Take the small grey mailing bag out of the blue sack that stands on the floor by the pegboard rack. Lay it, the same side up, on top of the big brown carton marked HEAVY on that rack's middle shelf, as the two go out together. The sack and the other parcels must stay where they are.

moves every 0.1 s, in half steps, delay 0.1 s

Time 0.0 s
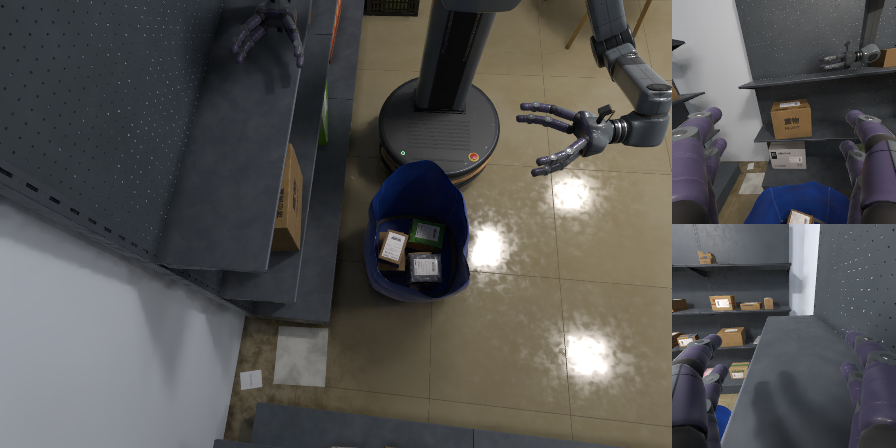C569 R437715459485507401401500515151t522413676i522587676m478587676r478413676e497621498 L606729394400507498499515599152t522588676i522412676m478412676r478588676e695762494

hold
R503496492503498500500
R508488479504494502500
R514480462507488502500
R521474449511482501500
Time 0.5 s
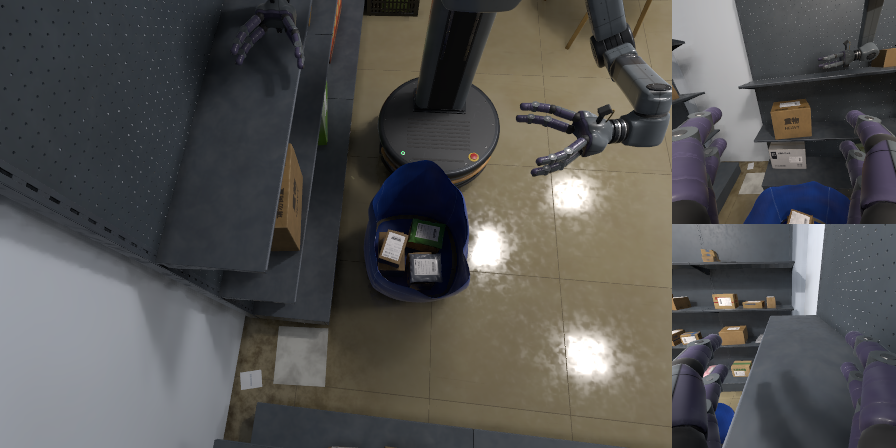C569 R438713455490510401401499510151t522413676i522587676m478587676r478413676e502620496 L606729394400507498499515599152t522588676i522412676m478412676r478588676e695762494

R527466432514478503500
R531460418517476506500
R532458411518474508500e576494474
R533458408518474508500e569498478
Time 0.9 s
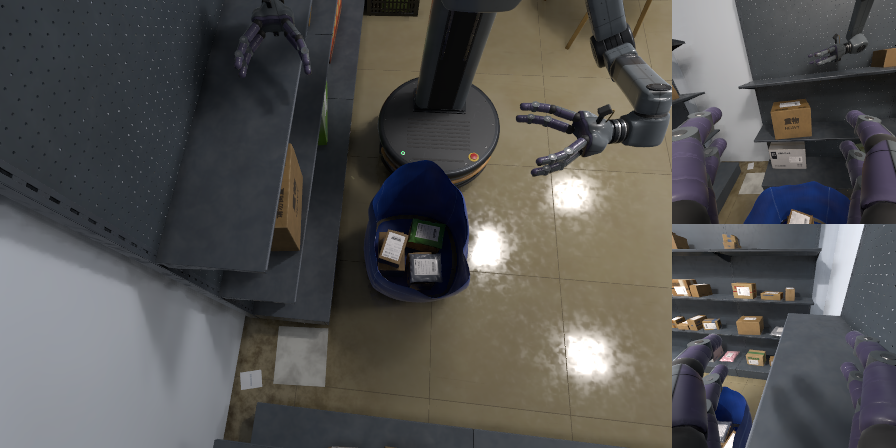C569 R444706440504520402400496495151t522413676i522587676m478587676r478413676e513618491 L606729394400507498499515599152t522588676i522412676m478412676r478588676e695762494

R533460408518476508500e563504475
R534462407518476511500e556510473
R534464407516476512500e551514473
R534466407515478513500e544518474
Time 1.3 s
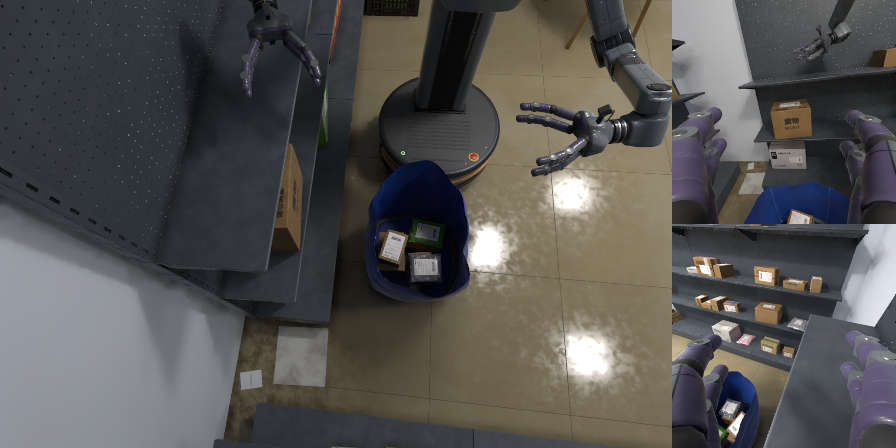C569 R453697418523536409404490472151t522413676i522587676m478587676r478413676e530620484 L606729394400507498499515599152t522588676i522412676m478412676r478588676e695762494

R534468404513478515500e538520473
R533470402513480515500e531522472
R533472402515480516500e527524470
R533474402513482518500e523526471
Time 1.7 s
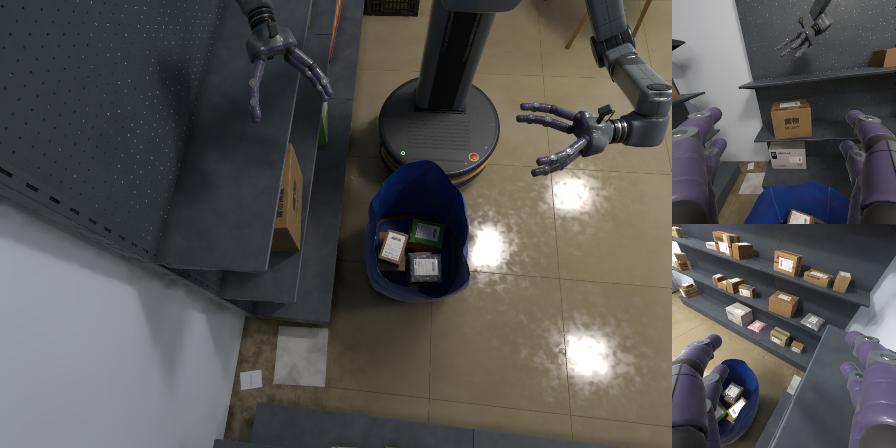C569 R461691397532549419412484456151t522413676i522587676m478587676r478413676e536625477 L606729394400507498499515599152t522588676i522412676m478412676r478588676e695762494

R534478401512484519500e518528470
R534482401510484520500e514530468
R534486401510484520500e509534468
R531490401510488520500e506538468
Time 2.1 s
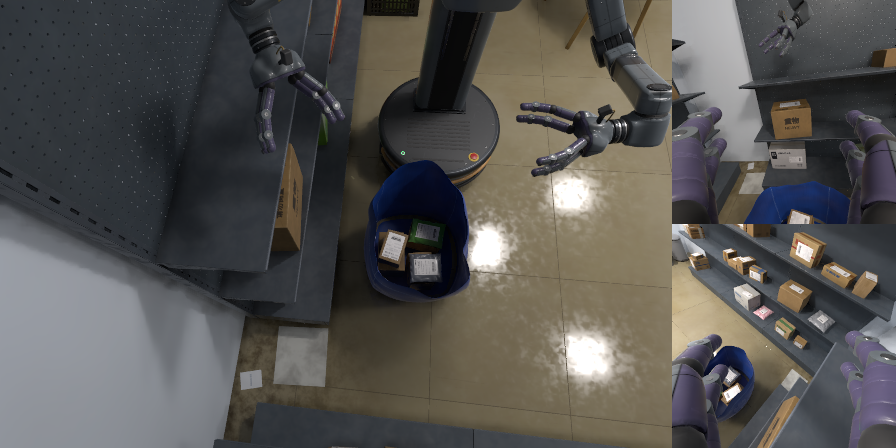C569 R468688375534561429422477442151t522413676i522587676m478587676r478413676e539632470 L606729394400507498499515599152t522588676i522412676m478412676r478588676e695762494

R530494399509490522500e503540468
R530496399507490523500e497542467
R528502409508492520500e493542469
R522506420505496517500e493538471
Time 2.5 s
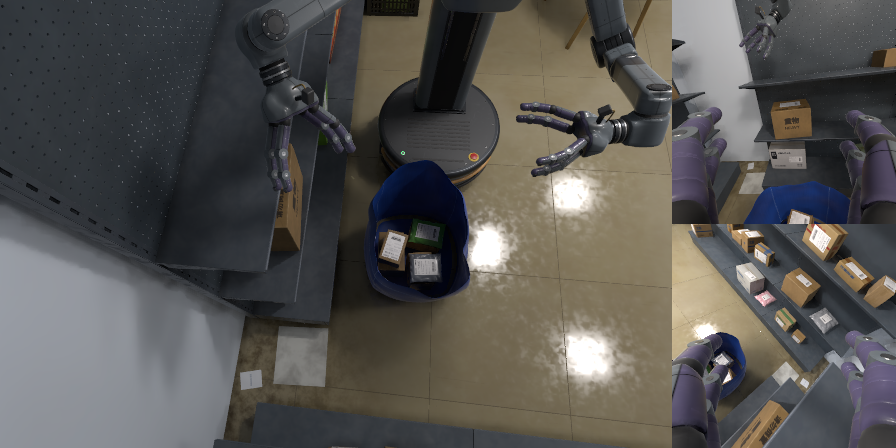C569 R475688354529572437431470434151t522413676i522587676m478587676r478413676e538641463 L606729394400507498499515599152t522588676i522412676m478412676r478588676e695762494

R516508437502498514500e494532478
R511506455502500511500e495524486
R504502475
R502498490
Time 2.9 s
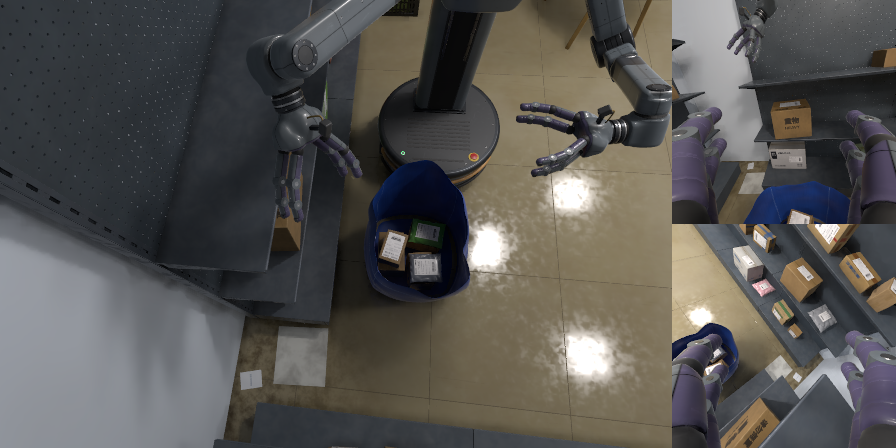C569 R478689343524576439435467432151t522413676i522587676m478587676r478413676e536647459 L606729394400507498499515599152t522588676i522412676m478412676r478588676e695762494

R500500500499500501500
hold
hold
Re504508496
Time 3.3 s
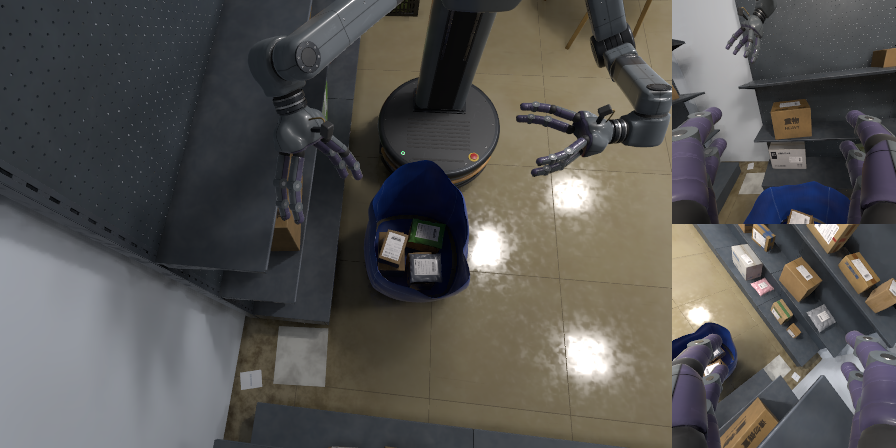C569 R478689343524576439435466432151t522413676i522587676m478587676r478413676e536647459 L606729394400507498499515599152t522588676i522412676m478412676r478588676e695762494

R499500501e510522488
Re512532484
Re511536482
Re509536483
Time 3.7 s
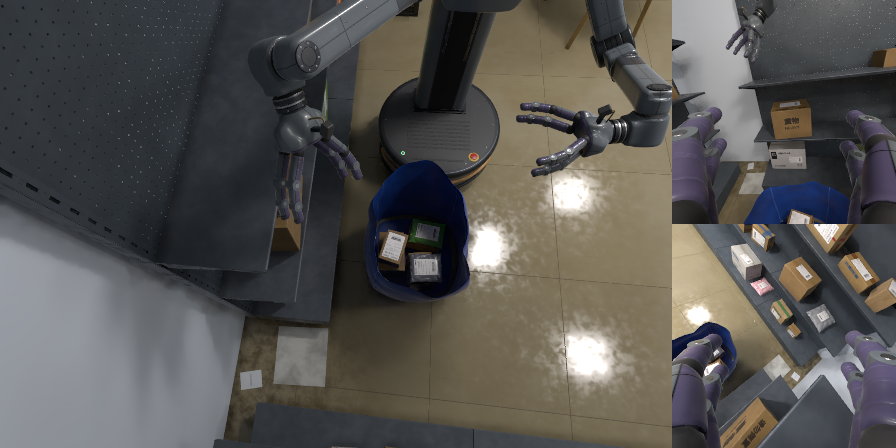C569 R478689343524576439435466432151t522413676i522587676m478587676r478413676e538653456 L606729394400507498499515599152t522588676i522412676m478412676r478588676e695762494

Re508536485
Re505538485
Re503538486
Re502538487
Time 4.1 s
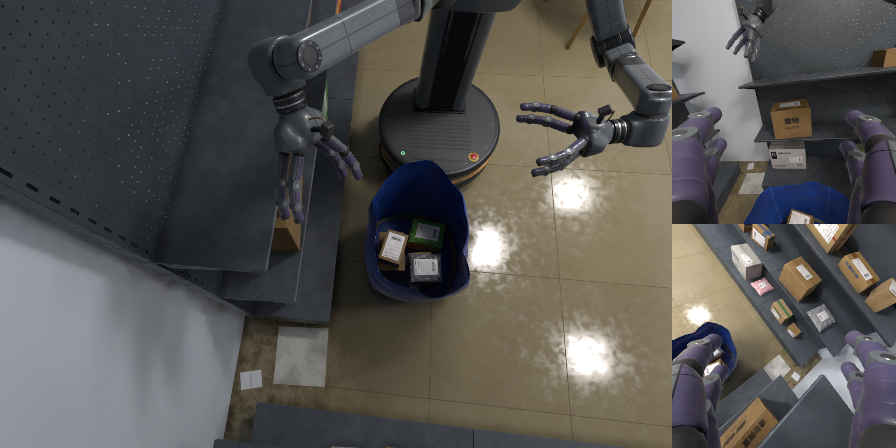C569 R478689343524576439435466432151t522413676i522587676m478587676r478413676e539659453 L606729394400507498499515599152t522588676i522412676m478412676r478588676e695762494

Re499540487
Re496538487
Re495540488
Re493540490
